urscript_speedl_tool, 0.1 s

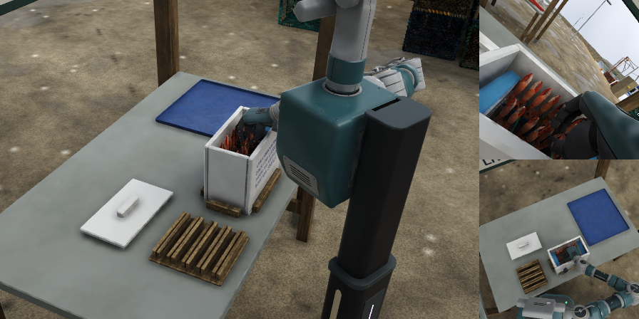R 61 890 1356, -20 97 16, -89 -25 39, 12, tips 15 34 125, 24 60 125, 6 60 126, -10 40 66, -21 39 59. Base. Camera 1063, 2 58 81, 100 -4 0

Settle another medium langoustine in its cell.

speedl(in_tool([0.000, -0.003, 0.011, 0.00, 0.00, 0.00]), a=5)
rq_move(224)
set_thumb([0.000, 0.000, 0.000])
set_index([0.000, 0.000, 0.000])
set_middle([0.000, 0.000, 0.000])
set_ring([0.000, 0.000, 0.000])
set_little([0.000, 0.000, 0.000])
set_base([0.000, 0.000, 0.00])
